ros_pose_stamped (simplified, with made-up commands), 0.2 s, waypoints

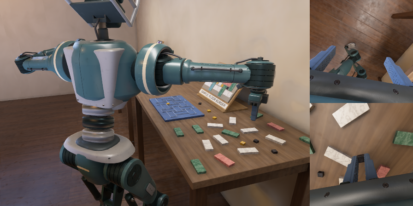R 405 -520 50, 0 -1 -100, 100 -10 0, 15. L 293 411 151, 0 0 -100, 86 -50 0, 110. Base. Camera -614 -585 485, 81 47 -36, 49 -87 -3
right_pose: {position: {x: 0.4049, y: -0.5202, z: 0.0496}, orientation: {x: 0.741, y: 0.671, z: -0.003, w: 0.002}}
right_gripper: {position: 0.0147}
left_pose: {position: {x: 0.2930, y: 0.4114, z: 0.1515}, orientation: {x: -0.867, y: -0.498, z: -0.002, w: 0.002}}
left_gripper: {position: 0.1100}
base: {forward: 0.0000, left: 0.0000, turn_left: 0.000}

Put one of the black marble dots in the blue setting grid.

right_pose: {position: {x: 0.4115, y: -0.4658, z: 0.0530}, orientation: {x: 0.771, y: 0.637, z: -0.003, w: 0.002}}
right_gripper: {position: 0.0000}
left_pose: {position: {x: 0.2930, y: 0.4114, z: 0.1514}, orientation: {x: -0.867, y: -0.498, z: -0.001, w: 0.002}}
base: {forward: -0.0001, left: 0.0001, turn_left: 0.000}
